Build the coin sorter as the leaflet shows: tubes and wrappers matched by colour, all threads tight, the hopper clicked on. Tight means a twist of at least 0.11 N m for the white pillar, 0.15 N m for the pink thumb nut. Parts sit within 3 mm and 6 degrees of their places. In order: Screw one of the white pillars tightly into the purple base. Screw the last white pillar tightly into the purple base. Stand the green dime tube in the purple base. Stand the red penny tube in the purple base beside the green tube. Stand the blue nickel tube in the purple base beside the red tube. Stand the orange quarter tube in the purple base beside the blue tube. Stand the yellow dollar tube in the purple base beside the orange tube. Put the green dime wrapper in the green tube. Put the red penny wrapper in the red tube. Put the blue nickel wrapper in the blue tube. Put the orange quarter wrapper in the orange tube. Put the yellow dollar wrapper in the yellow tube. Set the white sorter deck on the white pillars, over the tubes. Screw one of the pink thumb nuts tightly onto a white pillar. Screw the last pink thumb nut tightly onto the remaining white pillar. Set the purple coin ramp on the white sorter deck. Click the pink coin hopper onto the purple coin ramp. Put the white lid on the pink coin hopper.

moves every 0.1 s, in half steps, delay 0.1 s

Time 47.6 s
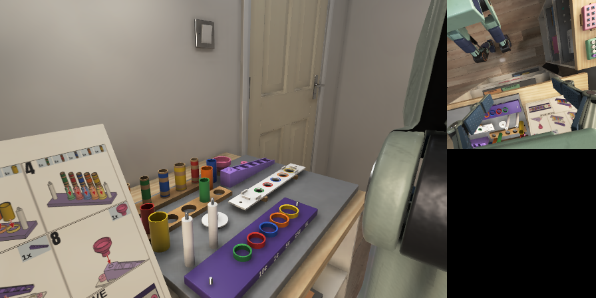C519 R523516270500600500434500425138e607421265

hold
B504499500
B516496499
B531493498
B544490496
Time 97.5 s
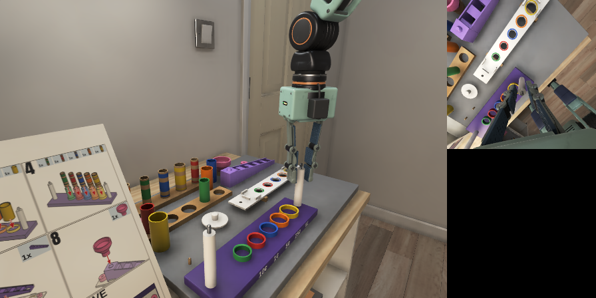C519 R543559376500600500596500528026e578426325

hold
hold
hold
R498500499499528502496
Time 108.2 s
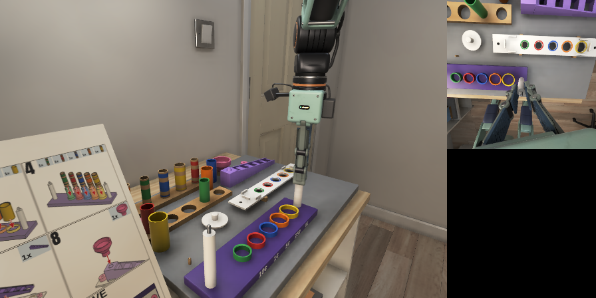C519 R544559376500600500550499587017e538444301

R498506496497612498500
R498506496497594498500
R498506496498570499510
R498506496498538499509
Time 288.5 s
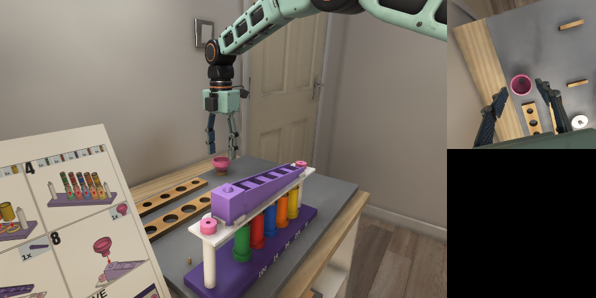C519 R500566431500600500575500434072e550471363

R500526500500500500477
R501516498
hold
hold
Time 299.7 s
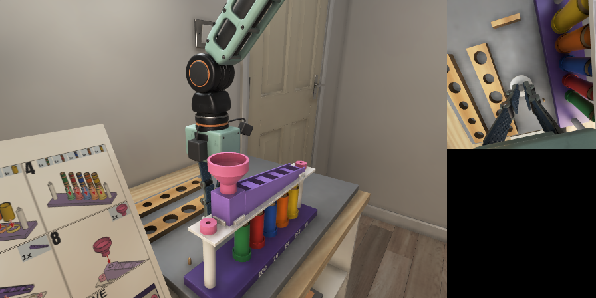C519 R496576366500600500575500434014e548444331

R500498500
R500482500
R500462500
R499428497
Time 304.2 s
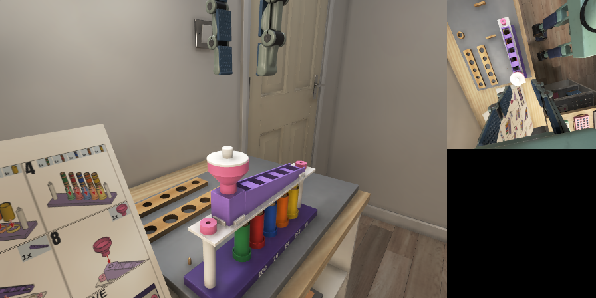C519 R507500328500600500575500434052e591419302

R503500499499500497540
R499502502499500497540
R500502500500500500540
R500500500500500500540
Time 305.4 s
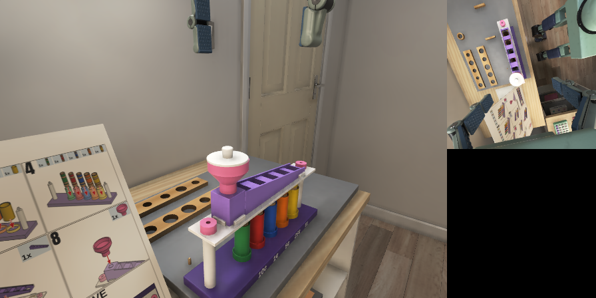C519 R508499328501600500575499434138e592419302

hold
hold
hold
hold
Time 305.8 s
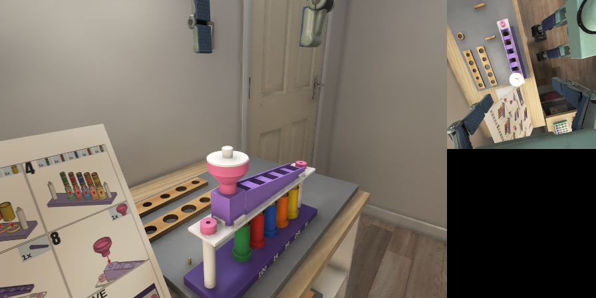C519 R508499328501600500575499434138e592419302

done
